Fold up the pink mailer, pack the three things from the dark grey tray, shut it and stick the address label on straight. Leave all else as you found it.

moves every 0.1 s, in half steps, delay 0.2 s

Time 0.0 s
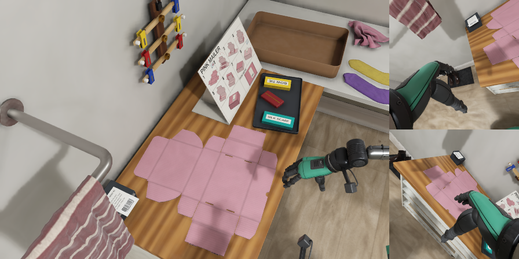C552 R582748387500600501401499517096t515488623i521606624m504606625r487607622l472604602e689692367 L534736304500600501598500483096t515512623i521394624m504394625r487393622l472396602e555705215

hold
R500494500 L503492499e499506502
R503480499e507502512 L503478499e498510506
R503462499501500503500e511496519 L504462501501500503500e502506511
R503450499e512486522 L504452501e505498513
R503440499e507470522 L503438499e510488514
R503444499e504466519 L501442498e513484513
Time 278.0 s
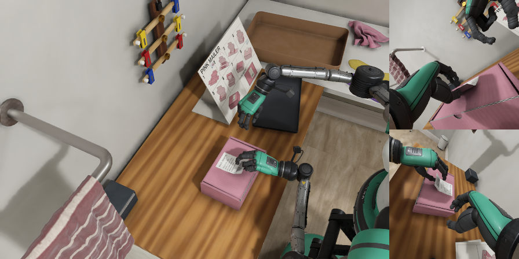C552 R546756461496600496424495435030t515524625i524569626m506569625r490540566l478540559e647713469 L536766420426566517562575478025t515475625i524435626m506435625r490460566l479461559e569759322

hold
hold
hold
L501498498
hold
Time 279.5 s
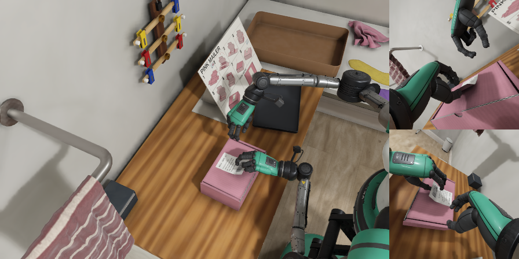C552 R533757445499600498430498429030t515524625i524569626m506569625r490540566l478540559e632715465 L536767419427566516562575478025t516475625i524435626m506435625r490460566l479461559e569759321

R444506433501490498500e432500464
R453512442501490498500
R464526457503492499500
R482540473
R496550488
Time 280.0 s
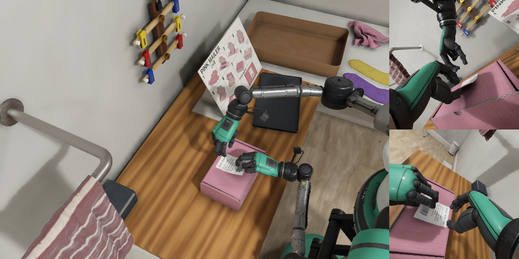C552 R520760430500600500436500423030t515524625i524569626m506569625r490540566l478540559e616715456 L536767419427566516562575478024t515474624i524435626m506435625r490460566l479461559e570759321

R502546497
R503538499 Lt499501501
R500528500
R500524500
R500520500
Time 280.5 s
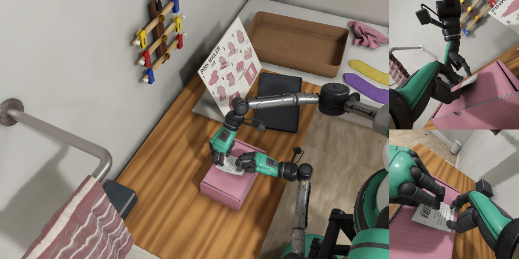C552 R519771429500600500436500423030t515524625i524569626m506569625r490540566l478540559e616720454 L536767419427566516562575478025t515474624i524435626m506435625r490460566l479461559e570759321

R500520500
R503520499
Lt499500500
R502516501498500499500t500501499
hold
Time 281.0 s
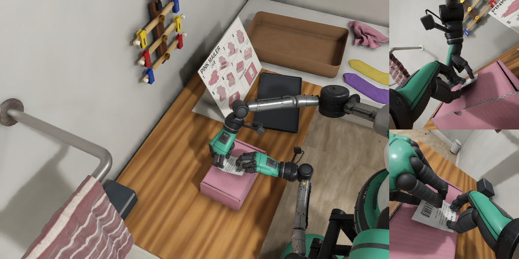C552 R519772428500600501436500423031t515523625i524569626m506569625r490540566l478540559e616721454 L536767419427566516562575478025t515474625i524435626m506435625r490460566l479461559e570759321

R502506501t500502499
R503494499i499500500m501501501
R513488495t500502500
R523484487t500500501
R538488480
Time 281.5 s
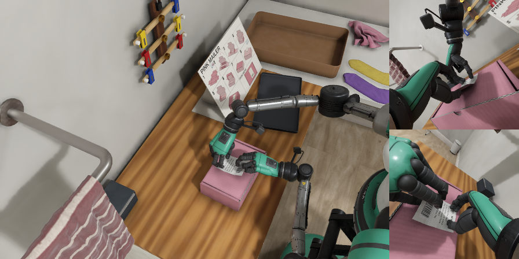C552 R520772428500600500436500423030t515525624i523569626m507570626r490540566l478540559e617721455 L536767419427566516562575478025t514474625i524435626m506435625r490460566l479461559e570759321

R540494476i501500500e533496522
R530506484
R512514493 Lt500500499
R502522497
Lt501500500
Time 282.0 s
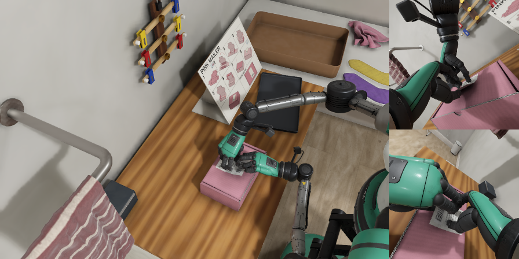C552 R527771424500600500436500423030t515524625i524569626m507570626r490540566l478540559e623720459 L536767419427566516562575478025t514474625i524435626m506435625r490460566l479461559e570759321

R500500500 Lt501500500
Rm499500500
Lt500499500
L500500500
R501498498 Lt500498500
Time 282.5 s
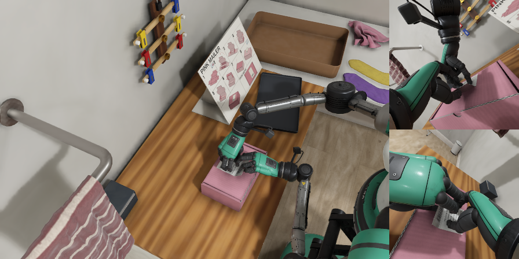C552 R527772424500600500436500423030t515524625i524569626m506570626r490540566l478540559e623721458 L536767419427566516562575478026t515475625i524435626m506435625r490460566l479461559e570759321

hold
R502506501
R502514501 L499500497
R502514501
hold
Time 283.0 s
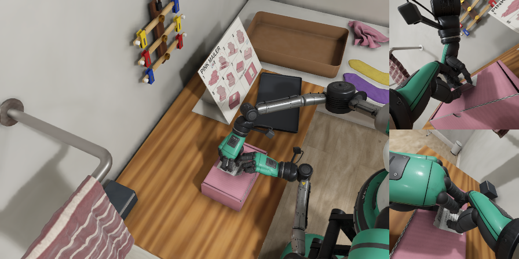C552 R527773424500600500436500423030t515524625i524569626m506570625r490540566l478540559e623721458 L536767419427566516562575478024t515474625i524435626m506435625r490460566l479461559e570759321

hold
Rm501500500 L504498498t498499499
L507500497
L511500495t499499500
Rt499500499 L509500494t500498500
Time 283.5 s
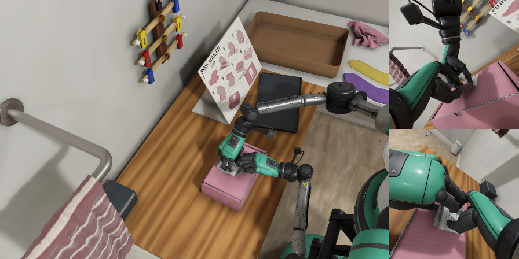C552 R527773424499600500436500423030t516524625i524569626m506570625r490540566l478540559e623721458 L536767418427566516562575478024t515473624i524435626m506435625r490460566l479461559e570759320

L506500494
hold
Rm500500501
hold
Ri499501500
Rt498501501m499500501
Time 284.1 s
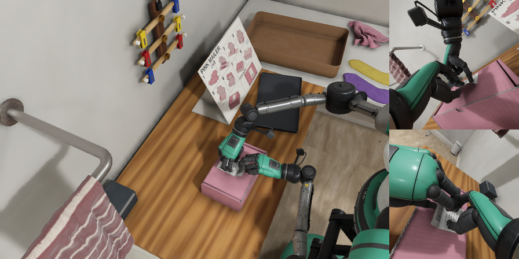C552 R527773424499600500436499423030t515524624i524569625m507569625r490540566l478540559e623722458 L538767417427566516562575478022t515472624i524435626m506435625r490460566l479461559e570760319

R503512502 L499500502
L498500503
Rm500501501
Ri501500500
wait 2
Rt499500500 L517496490t500505500i500495500m500495500
L532490478
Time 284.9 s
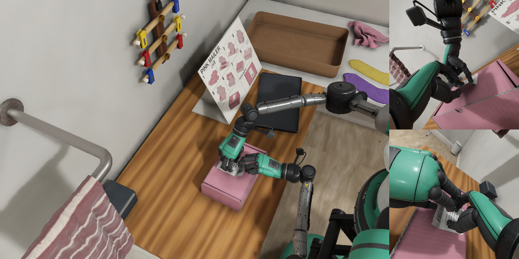C552 R527773424499600500436499423030t515525625i524570625m506569625r490540566l478540559e623721458 L538767418427566516562575478022t515472624i524435626m506435625r490460566l479461559e570760320

R502514501 L532470466
L517454456498502499500m500498500
L491450446496508495500e469492446
R502512501 L464458435492516490500e453484420
R502504501m501500500 L443466430489524488500e445472395
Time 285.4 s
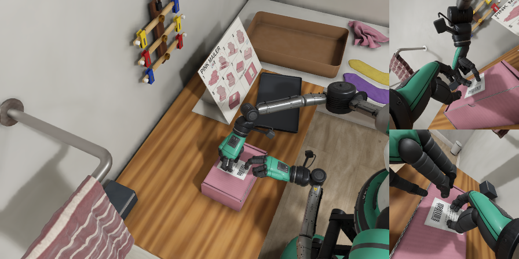C552 R527773424499600500436499423030t515525625i524570625m506569625r490540566l478540559e623721458 L543759408428567518563574475032t515476624i524430626m507430625r490460566l479461559e569761312

R502494501 L435476425486530486500e446460379
R507486497 L430480424486532486500e449442372
R514482493t501500500 L432480423486532486500e456426369
R529486486 L433478424486530486500e463408372
R538492480m499500500 L434480422485530483500
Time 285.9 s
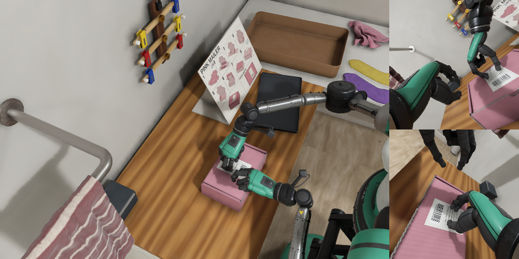C552 R529771424500600500436500423030t514525625i524570625m507569625r490540566l478540559e624721460 L528753390442577526562562452032t515476624i524430626m507430625r490460566l479461559e556749282

R539500478 L432482423485532483500
R531506482 L435484428485530483500
R518510491 L457486452491518489500
R507516497
R503520499
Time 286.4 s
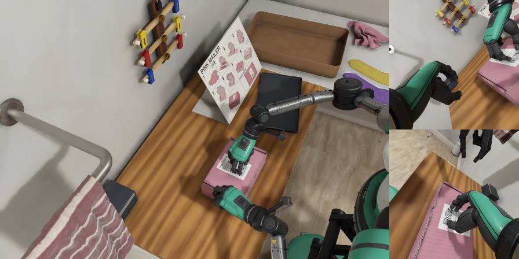C552 R536771419500600500436500423030t515525625i524570625m506569625r490540566l478540559e630721462 L513748372459587528554548431032t515476624i524430626m507430625r490460566l479461559e553723256

R500520500
R500512500
hold
hold
Rm501501500
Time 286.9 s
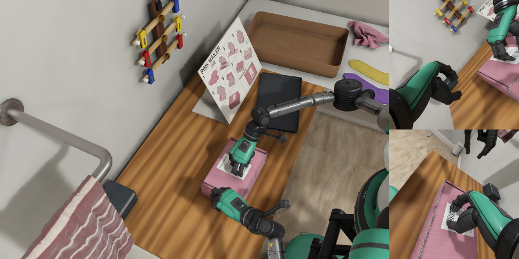C552 R537773419499600500436500423030t515524625i524570625m506569625r490540566l478540559e631722462 L513748372459587528554548431032t515476624i524430626m507430625r490460566l479461559e553722256

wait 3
Rm500501501
R500506500t499500500
R500504500
hold
R502502501
R502500501
hold
R500500500
R500498500
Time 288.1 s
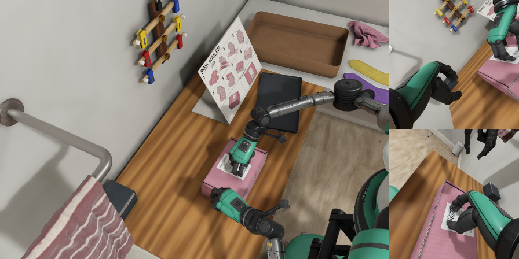C552 R537773419500600500436500423030t515524624i524570625m507569625r490540566l478540559e631722462 L513748372459587528554548431032t515476624i524430626m507430625r490460566l479461559e553722256

R500496500
R500494500
R500488500
R500484500
R500488500m500499500
hold
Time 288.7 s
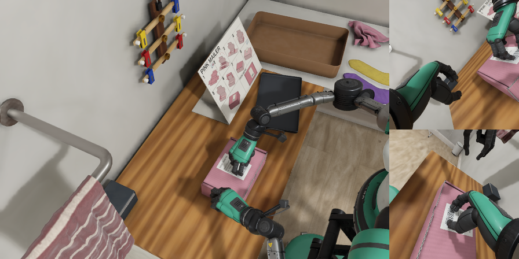C552 R537771419500600500436500423031t515524624i524570625m507570626r490540566l478540559e631722462 L513748372459587528554548431032t515476624i524430626m507430625r490460566l479461559e553722256

hold
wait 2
R502476501t500495500i500505500m500506500 Lt500506500i500495500m500495500
R503456507t500489500i500510500m500511500 Lt500511500i500489500m500489500
R513450528500504500500t501486500i500514500m500514500e518474517 Lt500513500i500487500m500487500
R523462552500508500500e536474522
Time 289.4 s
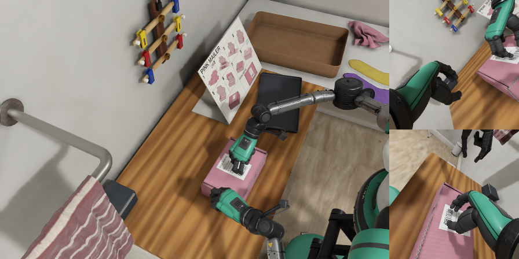C552 R537766420500600500436500423039t514520625i524574625m507574626r490540566l478540559e631720463 L513748372460587528554548431041t515481624i524425626m507425626r490460566l479461559e553722256

R535472574500510500500
R539476582500512500500
R541480586500512500500t500499500
R540480584500512500500
R538480586501512498500
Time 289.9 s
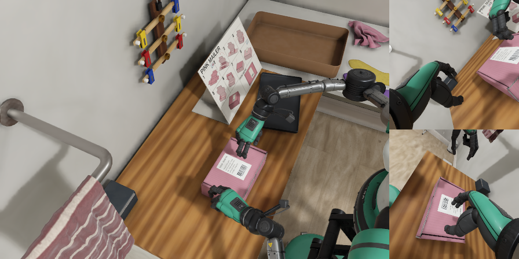C552 R545759437499600500430499429059t515510624i524584625m507584626r490540566l478540559e643715468 L513748372459587528554548431059t514490624i524416626m507416625r490460566l479461559e553722256

R538480586501514498500
R538480586500514500500
R540480584500512500500e542480506
R540480584500512500500e540478505
R537480581501512498500
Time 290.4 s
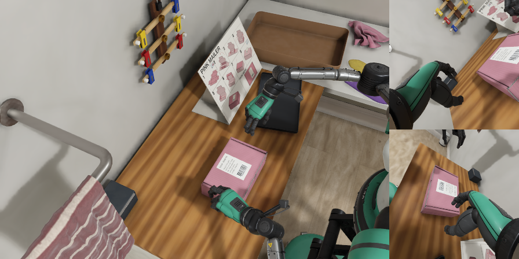C552 R555754459499600500422499437060t515509624i524584625m507584626r490540566l478540559e655711471 L513748372460587528554548431059t514490624i524416626m507416625r490460566l479461559e553722256

R525488553
hold
R500500500500500500500
R498500499
hold
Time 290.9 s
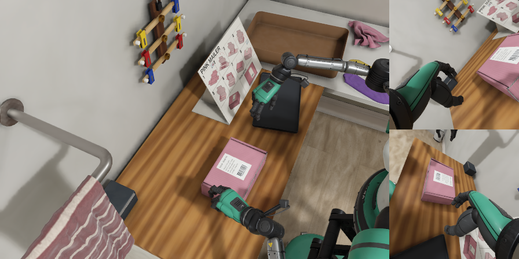C552 R560751470500600500419500442060t515509624i524584625m507584626r490540566l478540559e660708471 L513748372459587528554548431059t514490624i524416626m507416625r490460566l479461559e553722256

hold
hold
L501498498
hold
L501500498
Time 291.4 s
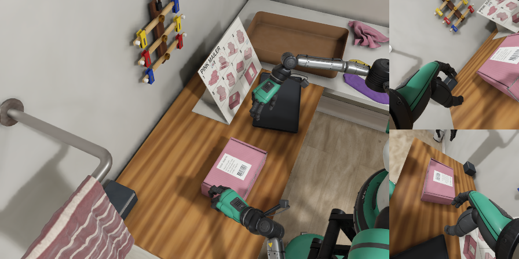C552 R560751470500600500419500442060t515509624i524584625m507584626r490540566l478540559e660708471 L513748372459587528554548431059t514490624i524416626m507416625r490460566l479461559e553722256

hold
hold
hold
hold
hold
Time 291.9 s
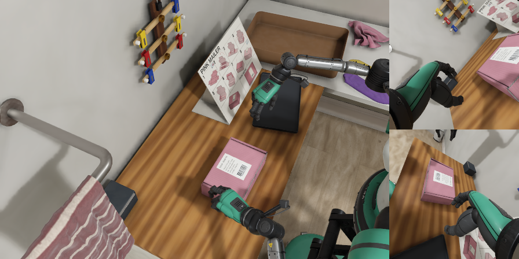C552 R560751470500600500419500442060t515509624i524584625m507584626r490540566l478540559e660708471 L513748372460587528554548431059t514490624i524416626m507416625r490460566l479461559e553722256

done
